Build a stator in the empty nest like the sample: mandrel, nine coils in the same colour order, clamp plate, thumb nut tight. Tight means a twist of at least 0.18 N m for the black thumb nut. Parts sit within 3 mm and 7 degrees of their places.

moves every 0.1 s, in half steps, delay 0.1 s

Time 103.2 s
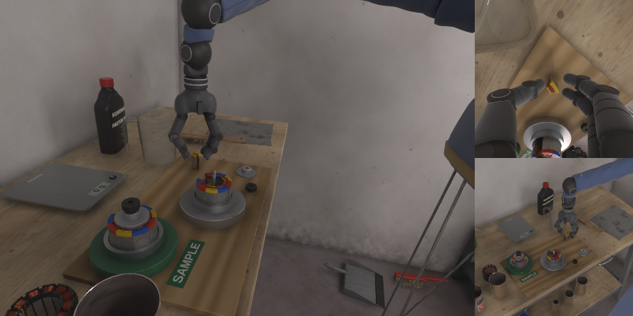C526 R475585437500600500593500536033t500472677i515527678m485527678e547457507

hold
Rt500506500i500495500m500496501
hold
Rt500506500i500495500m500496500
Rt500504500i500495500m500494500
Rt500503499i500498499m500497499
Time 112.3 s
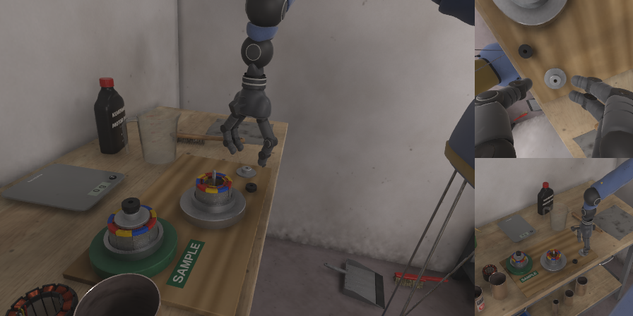C526 R512583432499600499424500566067t500450676i515539668m485538667e557435510

R502526499t500505498i500498498m500498498
R504506498t500498502i500500499m500500499
Rt500501498m500501500
Rt500502496i500499499m500500501
Rt500501497i500501500m500501500
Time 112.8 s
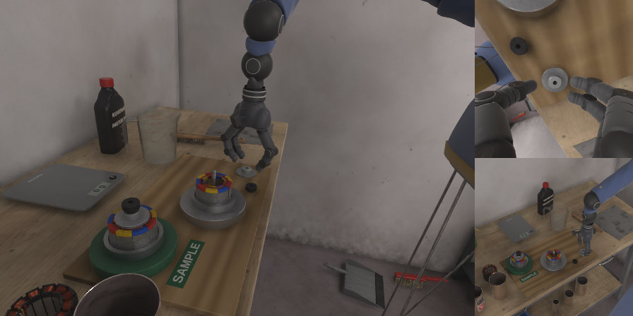C526 R512589433500600500424500565055t500459669i515537664m485536663e556440511

Rt500500497
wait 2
Rt500501498
R501500497t500501499
R499514498
R499528498
R499536498
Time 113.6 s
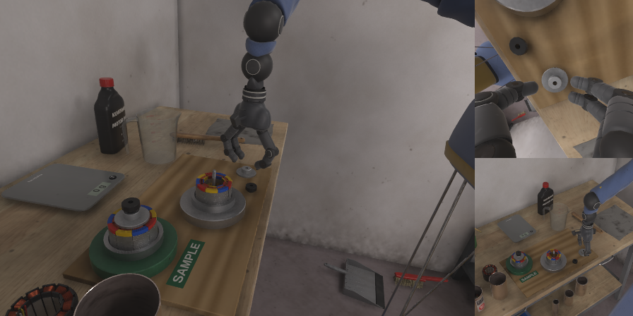C526 R512590433500600500424500565053t500462662i515537664m485537663e555441511

R500534500
R500520500
R501504497
hold
Ri500499501
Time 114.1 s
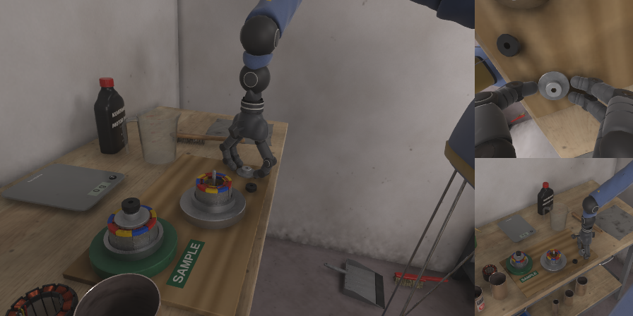C526 R512597434500600500424500565053t500462662i515538663m485537663e553446511

R501502497t500502499i500496497m500496497
Rt500505497i500494497m500495497
Rt500507499i500494499m500495499
Rt500513496i500491498m500491498
Rt500510497
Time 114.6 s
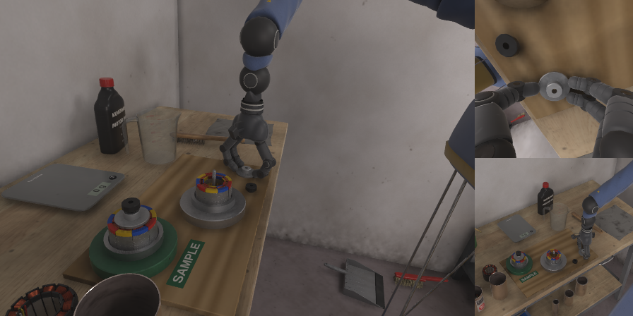C526 R512598434500600500424500565045t500465660i515533662m485533661e553446511

Rt500508497i500493497m500493497
Rt500509496m500492497
Rt500510495i500492496
Rt500511495m500491496
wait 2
Rt500513495i500490496m500490496
R501494497
R501472497
R501444497t500514494m500489496e520464504
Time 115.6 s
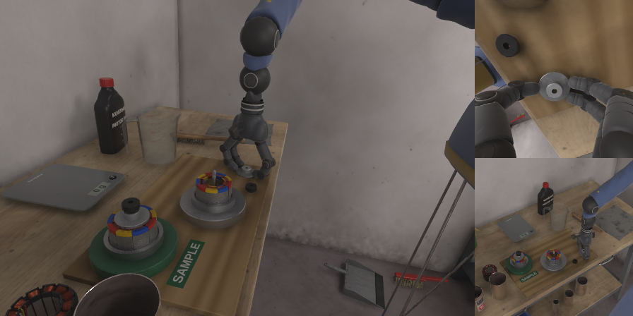C526 R512597434500600500424500565046t500465660i515533661m485533661e553446511

R501412497e531442506
R502392495e537432505
R494390476500498500500e526432490
R481402454500494500500i500489496e504444470
R466440423501490497500e467468442
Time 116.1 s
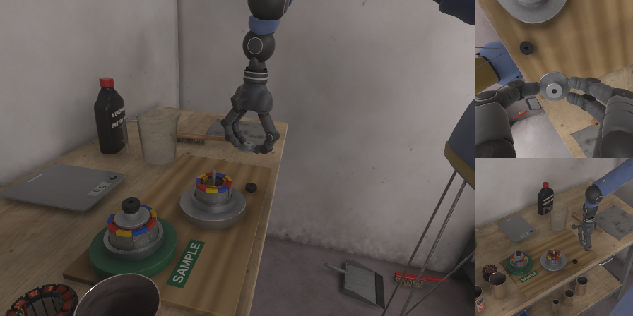C526 R511575432499600499424500565046t500465660i515533661m485533661e560431511

R455476400501486497500e442488419
R452498388502484499500e430504407
R451498386500486500500e436504406
R454496389498486501500
R457498394499486503500
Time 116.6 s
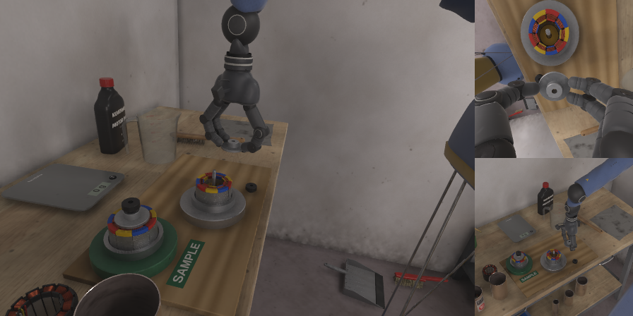C526 R500568407500600500417500555046t500465660i515533661m485533661e547426489

R468510418499488503500
R480522445
R490518474498496501500
hold
hold
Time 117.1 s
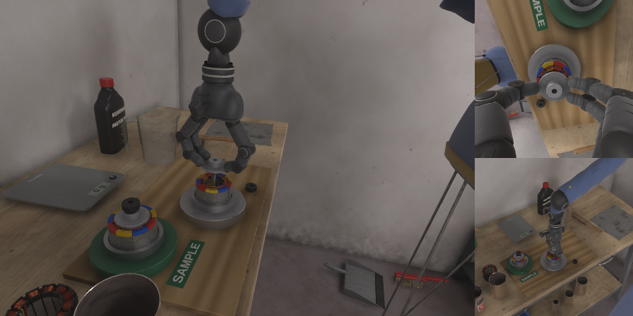C526 R492571389500600499412500548046t500465660i515533661m485533661e537429473

hold
R503502497
R503506497
R501508497
R501508497
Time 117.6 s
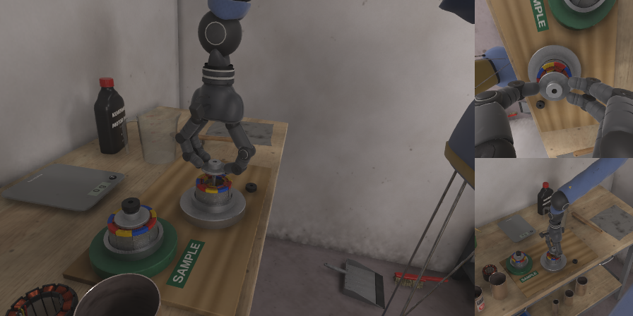C526 R492572389500600499412500547046t500465660i515533661m485533661e536430473

R501512497
R504516498
R504518498
R501518497
R501516497
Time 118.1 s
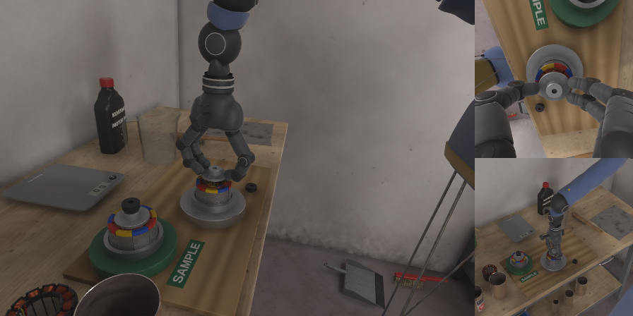C526 R492576389500600499412500547046t500465660i515533661m485533661e535433473

R501512497
R501504497500500500500
hold
hold
Rt500507497i500495498m500494498
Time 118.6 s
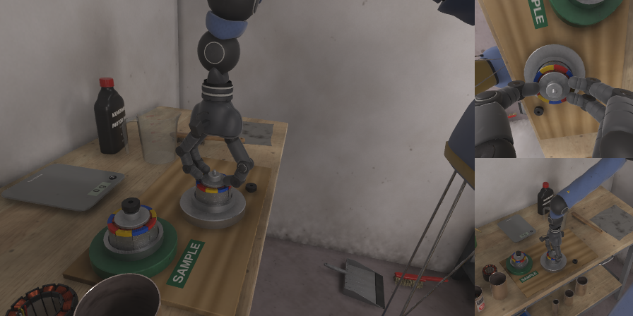C526 R492579389500600499412500547046t500465660i515533661m485533661e534435473

R501496497t500501500i500499500m500499500
R501494497t500499502i500502503m500502503
R502488499
R507466501m500502503
R515448509t500498500i500502501m500502501e521464512
R544456535500498500500t500498500
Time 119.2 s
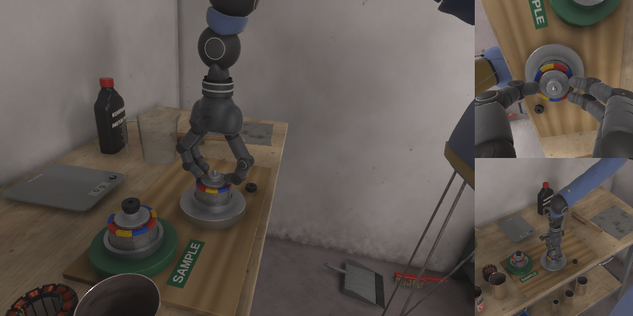C526 R492576389500600499412500547049t500464662i515535664m485536664e535433473

R574478563502496499500
R590500578502494499500i500502500
R585518576500494500500
R565554556t500499501e517534558
R542584534e490554526
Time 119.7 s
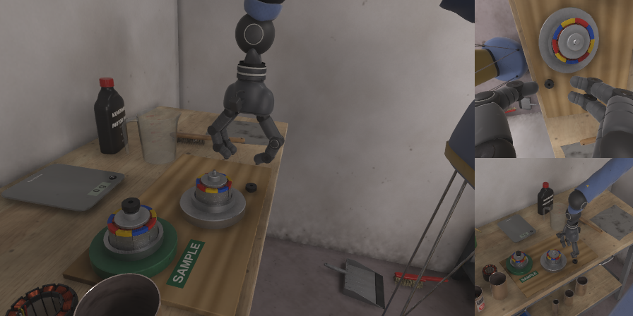C526 R510572405499600499410499544053t500462662i515537664m485537664e546427490

R520584511
R506564499
R504532498
hold
hold
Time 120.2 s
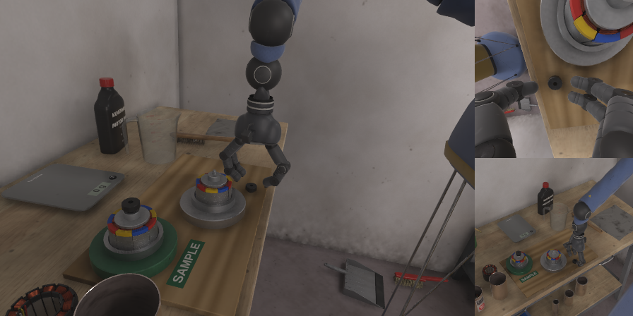C526 R515590410500600499410500544054t500461663i515538664m485537664e543439493

R501496497
hold
hold
R500498496
R500498496
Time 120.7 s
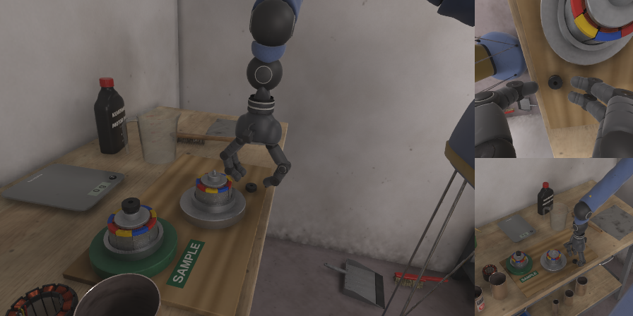C526 R515590410500600499410500544054t500461663i515538664m485537664e543439493

hold
hold
R499508498t500502497i500496496m500496496
R500518500t500509496i500495498m500496498
R500522500t500505498m500497500
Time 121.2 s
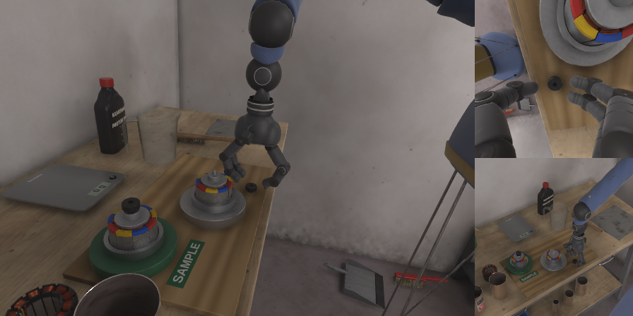C526 R515592410500600499410500544050t500463662i515535662m485535662e542440493

R499520498t500499499i500498498m500499498
R501520497t500505498i500498498m500498498
R503520497i500498498
R504512498t500502499i500495499m500494499
Rt500501500i500499500m500499500
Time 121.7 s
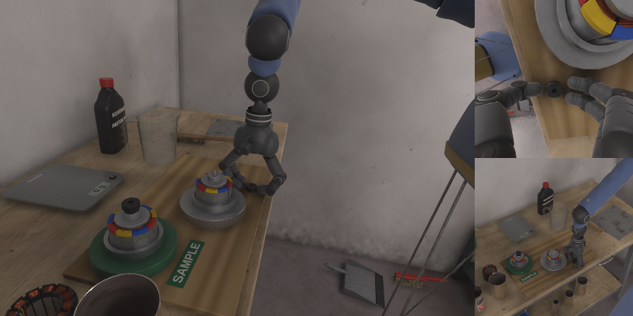C526 R515598410500600499410500544038t500471658i515531660m485532660e540444493

Rt500507497i500495498m500494498
Rt500502500i500497500m500497500
Rt500502499i500496499m500496499
Rt500497502i500499501m500500501
Rt500502499i500498499m500497499
Rt500499501i500501501m500501501
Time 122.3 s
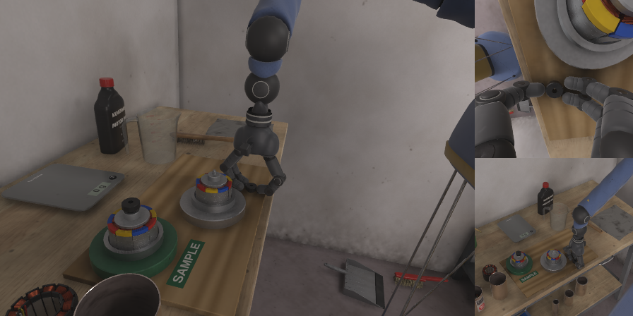C526 R515598410500600499410500544029t500474658i515526659m485525659e540445493

hold
Rt500498501i500501501
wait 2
Rt500505500i500492500m500495500
Ri500490500
Rt500505500i500495500m500495500
Rt500503500i500495500m500495500
Rt500498500i500501500m500495500
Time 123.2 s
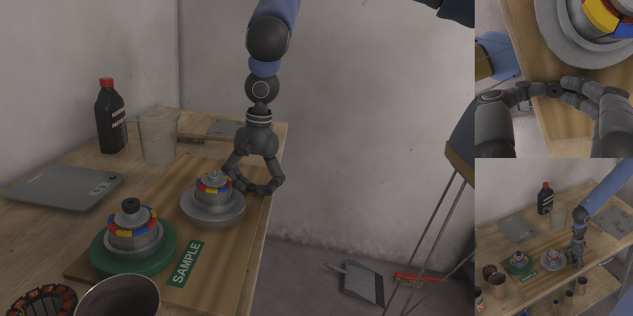C526 R515598410500600499410500544022t500476659i515520660m485522660e540445493

Rt500499499i500498499m500499499
R502498499t500503498i500496498m500498498
Rt500505497
hold
Rt500505498i500495498m500497499
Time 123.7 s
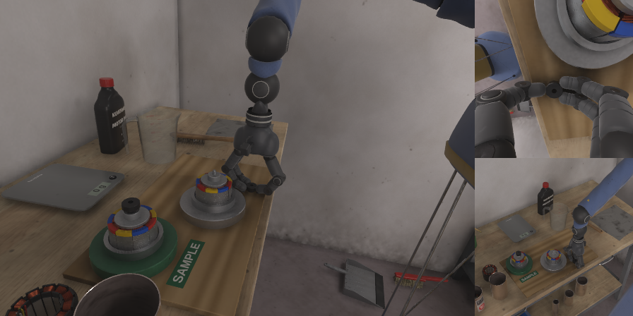C526 R515598410500600499410500544021t500476658i515519660m485520660e540445493

Rm500496499
hold
R503482497t500504499
R503454497e514466502
R500422496
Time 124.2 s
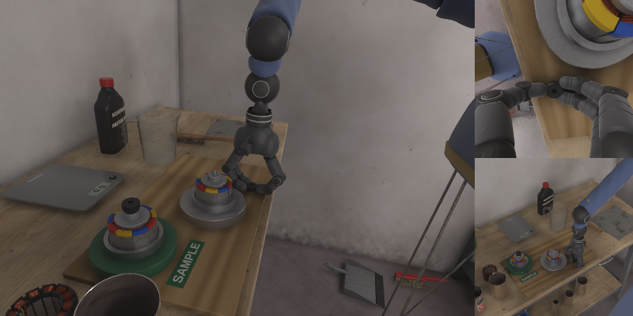C526 R515597410500600499410500544020t500477658i515518660m485519660e541444493

R494394492500498500500
R478392475500496500500t500505498
R453410453502494499500t500506498i500495498m500496498
R429442431501490497500i500494498m500495498e475470430
R415474418502488499500i500495498m500496498e459490413
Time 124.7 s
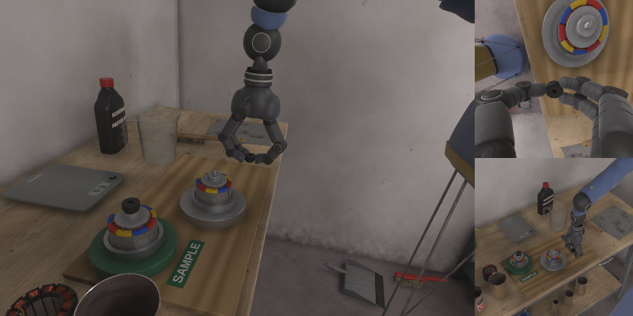C526 R510573405499600499409500542020t500477658i515518660m485519660e546428490

R424496423500490500500t500504498e457510423
R442506440500492500500t500505498e465516441
R467506466
R488502488499498503500m500497499
Rt500504498
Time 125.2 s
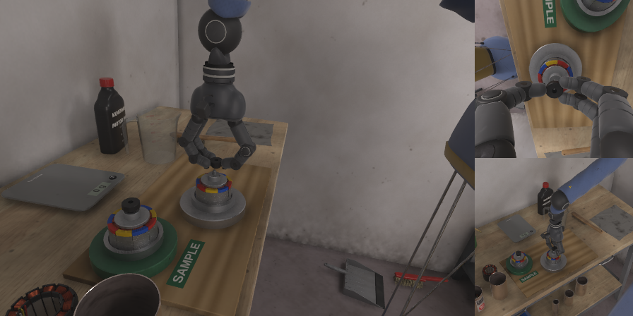C526 R492571389501600500406501534019t500477658i515518660m485519660e537428472

hold
R502498495
hold
hold
R500500496
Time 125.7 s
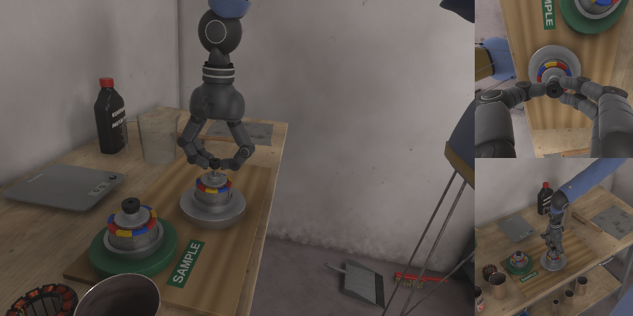C526 R492571389500600499406500534020t500477658i515518660m485519660e537428472

hold
R503498497
hold
hold
R501500497
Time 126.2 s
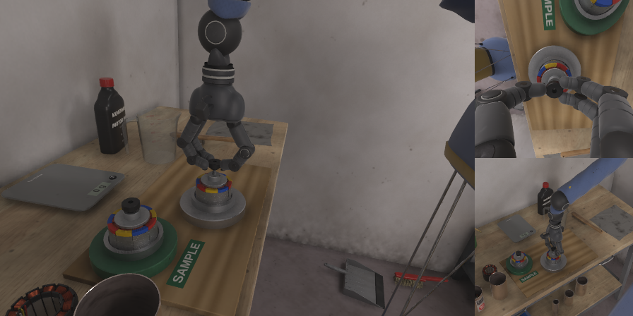C526 R492572389500600499406500534020t500477658i515518660m485519660e537428472

R499504498
R501506497
R501506497
R501506497
R501506497
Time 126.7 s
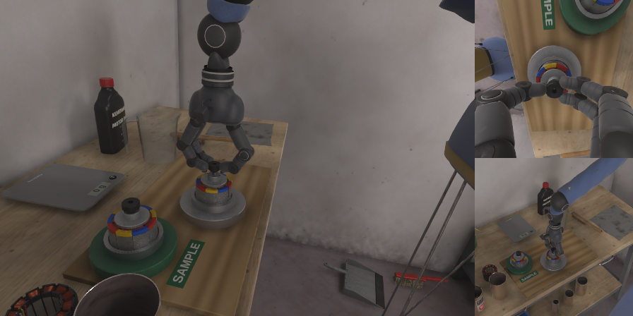C526 R492573389500600499406500534020t500477658i515518660m485519660e536429472

R501504497
R503504497500502500500
R503502497500512500500
R501500497502524499500t500505498m500496498
R501500497502546499500t500506498i500495498m500495498
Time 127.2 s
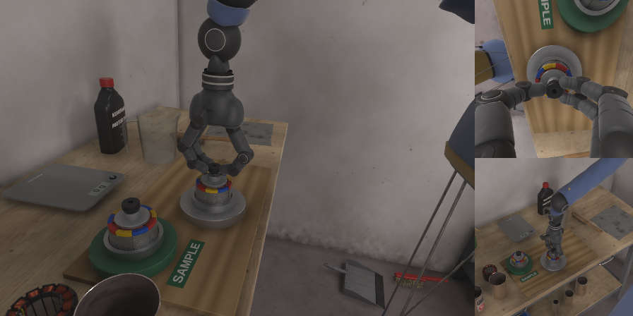C526 R492574389500600499408500539019t500477658i515518659m485519660e536430472

R500498496500568500500t500507498i500494498
R500498496500588500500
R501500497500598500500e493532514
R500500496502602499500t500506497
R500498496502604499500
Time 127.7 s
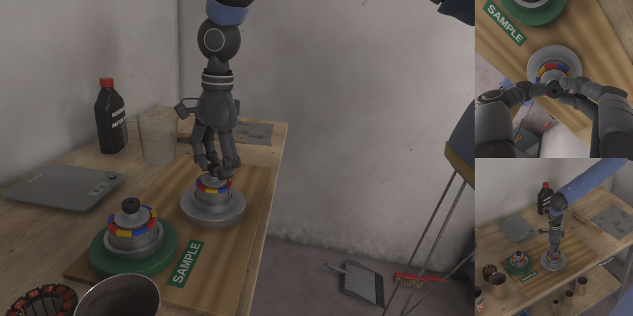C526 R492574389500600499456501590019t500477658i515518660m485519660e535436476

R501500497500604500500
R501498497500602500500
R501500497502602499500e493532510
R500500496502602499500
R502498495502602499500
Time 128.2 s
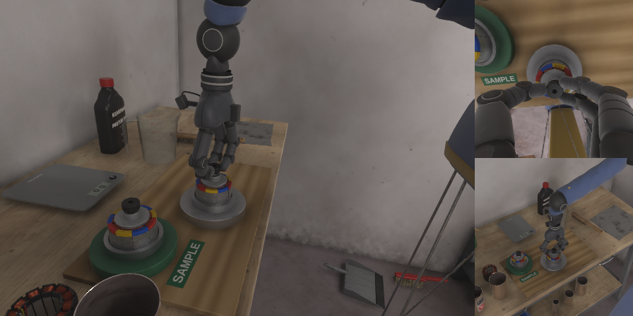C526 R491574389500600500546500589019t500477658i515518660m485520660e533445480

R503498497500602500500
R501498497500602500500e497534512
R501498497502604499500
R502498495502604499500
R502498495501602502500e497528508
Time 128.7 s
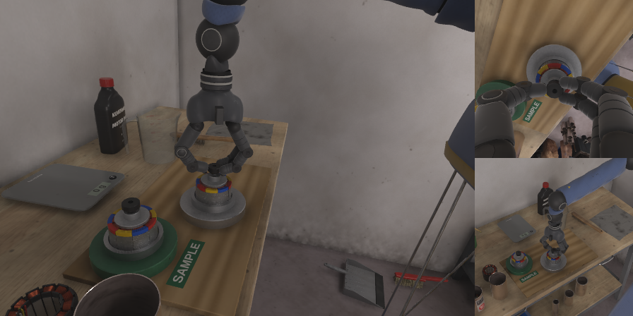C526 R492574389500600500599500515019t500477658i515518660m485520660e532453483

R502498495501600502500
R502498495500598500500
R502498495500598500500
R500498496502598499500e497524503
R500498496502596499500
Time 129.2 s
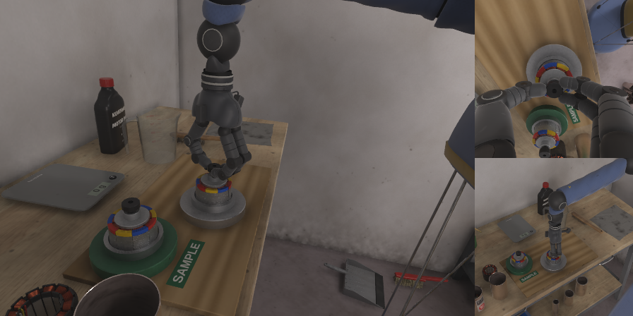C526 R492575389500600500573500431019t500477658i515518660m485519660e532461485

R502498495500594500500e501490497
R500498496500592500500e502484499
R500498496500594500500
R500498496500596500500e500524509
R500498496500596500500e500514504
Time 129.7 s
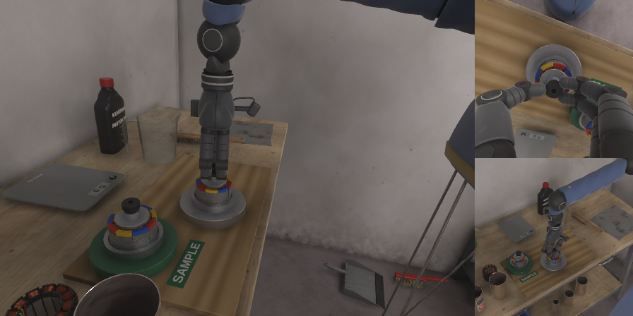C526 R492575389500600499495499400019t500476658i515517660m485518660e532461485

R500498496502594499500e500484496
R500498496502592499500e500486496
R500496496500594500500
R500498496500596500500e500524509
R500498496500594500500e500498500
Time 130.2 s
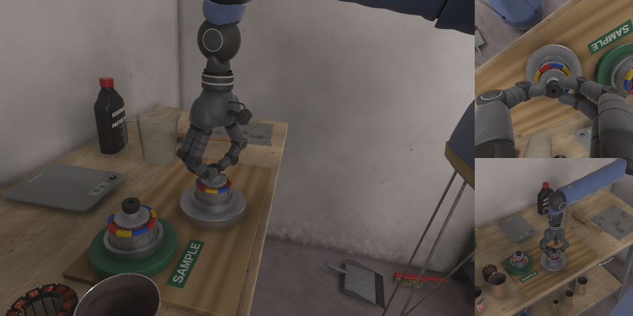C526 R492575389500600499421500439019t500476658i515517660m485518660e532462485

R502498495500588500500e503444483
R502498495500568500500e505428478
R501496497500534500500
hold
hold
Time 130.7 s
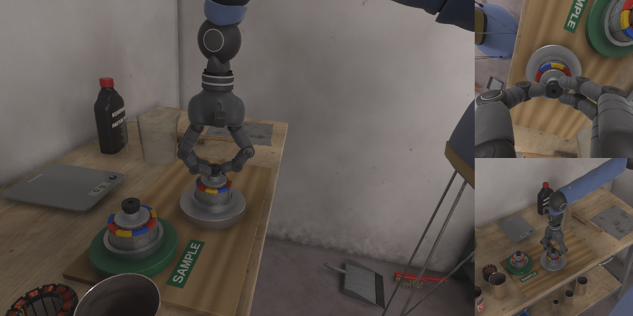C526 R492575389500600499400500491019t500476658i515517660m485519660e533452483

R503498497t500506498i500496498m500496498
R503498497t500502499i500498499m500499499
R503498497502494499500t500499500i500501500m500501500
R503498497502484499500t500498500i500502500m500502500
R503498497500462500500t500497500i500503500m500503500
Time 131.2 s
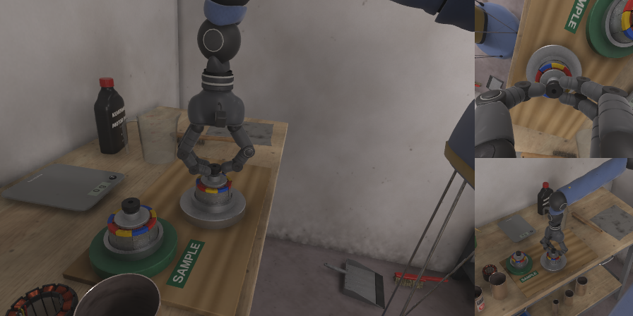C526 R492575389500600500401500488021t500475658i515518660m485520660e533452483

R502498499500438500500t500496500i500504500m500504500e503484497
R502498499500418500500t500496500i500507500m500507500
R501496497500406500500t500499500m500505500e502474490
R501498497500402500500e502470486
R499498498500402500500
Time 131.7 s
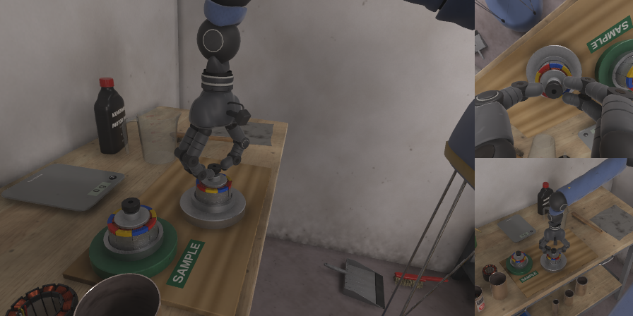C526 R492575389500600500430500429032t500471658i515525660m485526660e533447481

R500498500500402500500e503474488
R502498499500402500500
R501496497498402501500e504470485
R501498497500400500500
R500496496500398500500
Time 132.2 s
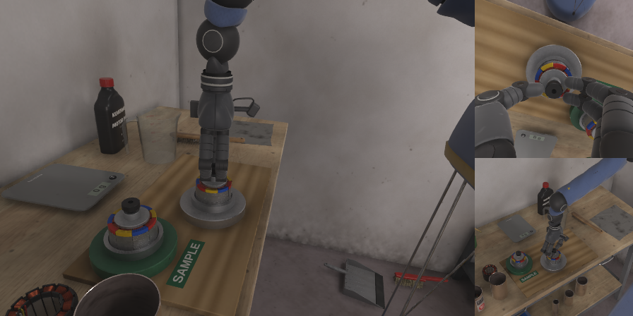C526 R492575389501600500513500401032t500472658i515526660m485527660e534439477

R500498496500398500500e504470479
R501498497500398500500
R501496497500396500500e505468478
R501498497498398501500e505468478
R501496497498398501500
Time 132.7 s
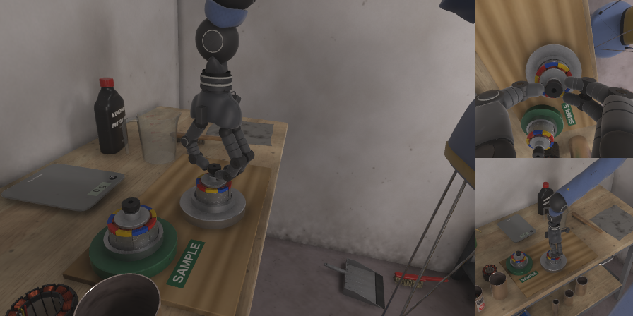C526 R491575389500600500588500453032t500472658i515526660m485527660e535430470

R503498497500398500500
R501498497500398500500e506470469
R500498496500398500500
R502496495500396500500
R503498497498396501500e507470471
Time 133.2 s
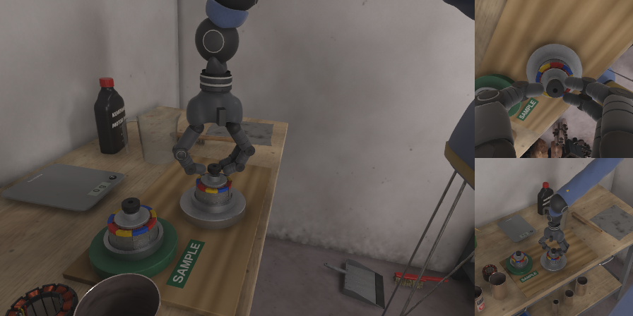C526 R491575388500600501590499543032t500472658i515526660m485527660e537421462

R504496498498398501500
R504496498500398500500
R504498498500398500500e509472465
R504500498500398500500
R503496497498398501500
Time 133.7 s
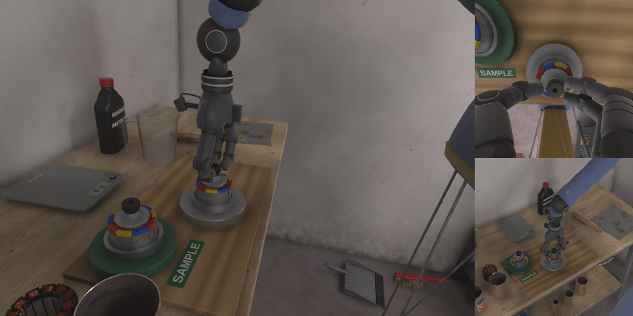C526 R492575388500600500517500598032t500472658i515526660m485527660e540412453

R503496497498396501500e507474462
R502498499500396500500
R502498499500398500500
R502498499500400500500
R502498499500408500500e497510512
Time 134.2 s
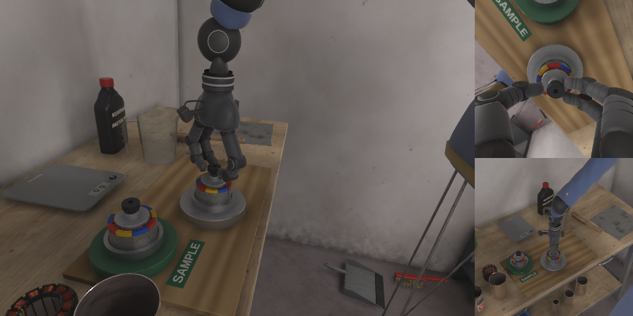C526 R492575389500600500430500572032t500472658i515526660m485527660e542404443

R502498499500424500500e489528540
R501498502498456501500
hold
hold
hold
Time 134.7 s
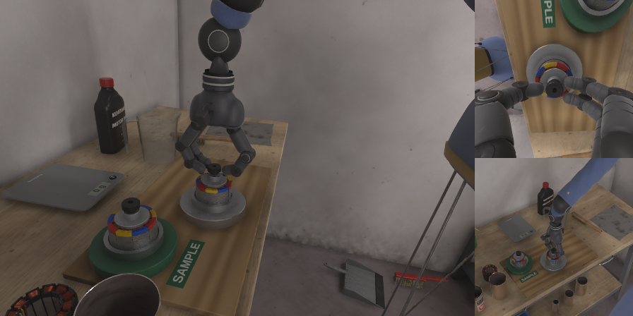C526 R492575389500600499406500534032t500472658i515526660m485527660e542405446

hold
hold
R501498502
hold
hold
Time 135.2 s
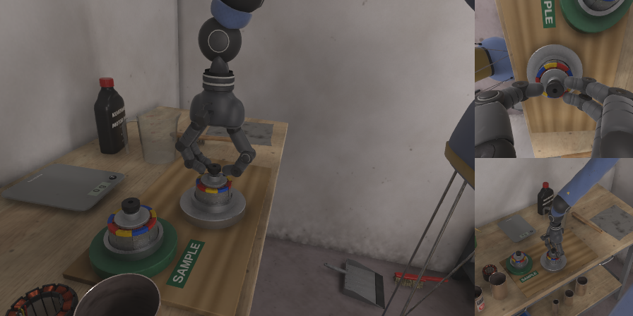C526 R492575389500600499406500534032t500472658i515526660m485527660e542405446

hold
Rt500507500i500495500m500495500
Rm500490500
Ri500495500m500495500
Rt500498500i500495500m500495500
Ri500499500m500499500
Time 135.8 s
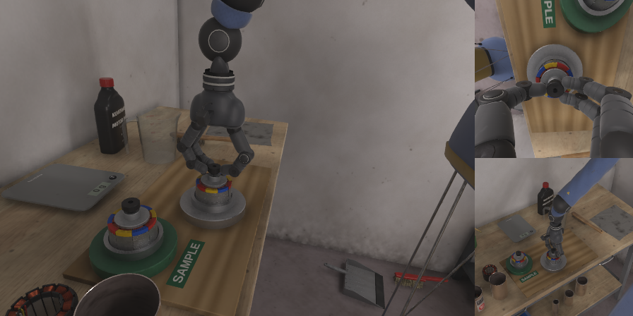C526 R492575389500600499406500534022t500477659i515522660m485521660e542405446

Rt500501499i500498499m500497499
Rt500505498i500496498m500496498
Ri500497498
R503498497502504499500t500505498i500495498m500495498
R503496497502518499500e490520522
R503496497500536500500m500495498e484540553
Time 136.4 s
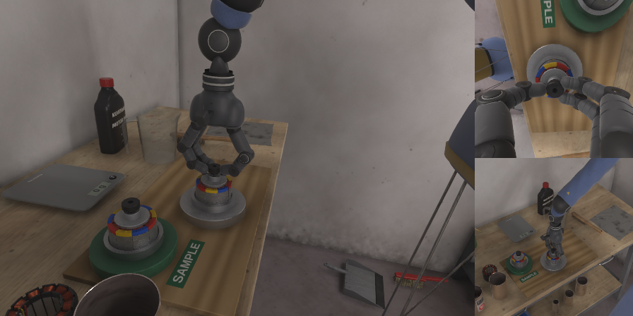C526 R492575389500600499406500535020t500477658i515520660m485519660e542405446

R501498497500560500500t500505498i500495498m500494498e478568582
R501498497500582500500t500506497i500494497m500493497e479570575
R501498497501594502500
R500496496503598501500i500495498
R500496496502600499500t500507497
